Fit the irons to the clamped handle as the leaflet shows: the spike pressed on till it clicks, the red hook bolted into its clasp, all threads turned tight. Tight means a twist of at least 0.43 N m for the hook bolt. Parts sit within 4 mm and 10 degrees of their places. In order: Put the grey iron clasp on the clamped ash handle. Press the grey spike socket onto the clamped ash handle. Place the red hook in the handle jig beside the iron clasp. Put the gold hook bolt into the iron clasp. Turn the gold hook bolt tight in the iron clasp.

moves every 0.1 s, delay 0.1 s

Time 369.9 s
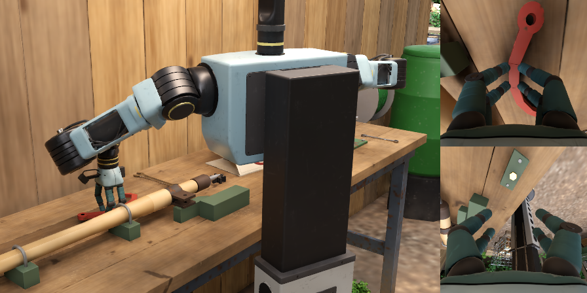C517 R550624661494594466599500484068t519458631i519542631m481542631r481458631e625567652 L421662623500600499438501579010t519514629i519487631m481488631r481514630e418594547

L536451513500501495500
L548451518500502494500
L557456520500502494500e506499531
L564463521501503495500e510502535
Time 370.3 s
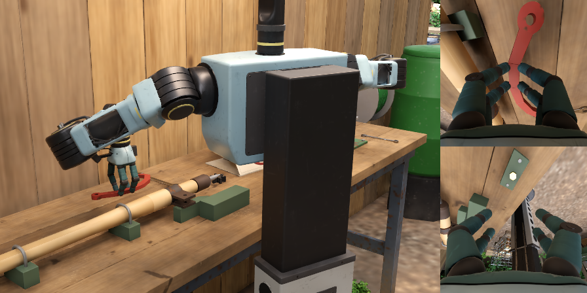C517 R550624661494594466599500484068t519458631i519542631m481542631r481458631e625567652 L433646627505600498439504579010t519514629i519487631m481488631r481514630e417592551

L568469520501503496500e514504538
L571475519502503497500
L572479517502502497500
L573483515503502498500
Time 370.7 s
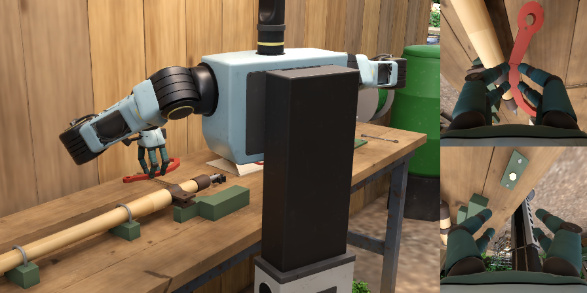C517 R551624661494594466599500484068t519458631i519542631m481542631r481458631e625567652 L456637635509600499442506581010t519514629i519487631m481488631r481514630e421593564

L574487513503503499500
L575492510502503500500
L575498507502504501500e533499541
L571509503501504503500e534498537
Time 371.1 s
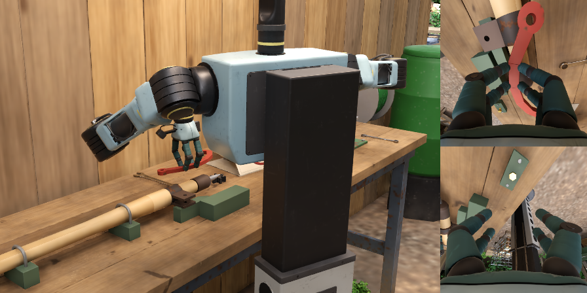C517 R551624661494594466599500484068t519458631i519542631m481542631r481458631e625567652 L481633640509600500445505583010t519514629i519487631m481488631r481514630e430596577

L564521498500504504500e535501531
L550532493499503505500
L535538489499503505500m500547453
L517535488499502503500
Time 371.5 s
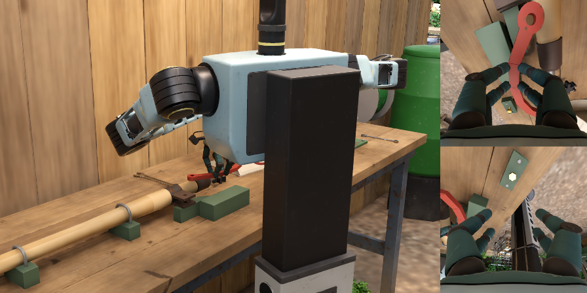C517 R551624661494594466599500484068t519458631i519542631m481542631r481458631e625567652 L501641640504600499448503585010t519514629i519487631m481488631r481514630e442596589

L505528489
L499517491500500500500
L497509494
hold
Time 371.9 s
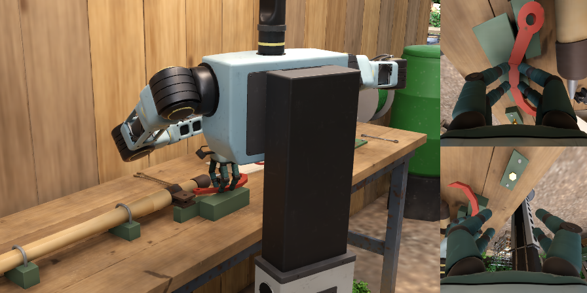C517 R551624661494594466599500484068t519458631i519542631m481542631r481458631e625567652 L504650637501600497449503586010t519514629i519487630m481488631r481514630e446600588

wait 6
L499498498
hold
hold
hold
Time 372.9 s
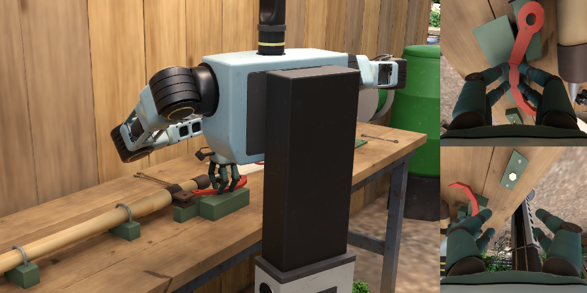C517 R551624661494594466599500484068t519458631i519542631m481542631r481458631e625567652 L504651637501600497449503586010t519514629i519487630m481488631r481514630e445600588

L498499497t500466477m500547452
L497500495502500499500
L495500493
L494500491502500499500
L493500491
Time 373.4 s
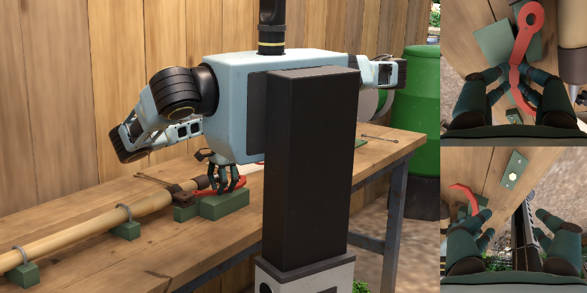C517 R551624661494594466599500484068t519458631i519542631m481542631r481458631e625567652 L503651636502600498449502586010t519514629i519488630m481488631r481514630e444601586

L493499491
L495499493
L496498495
hold
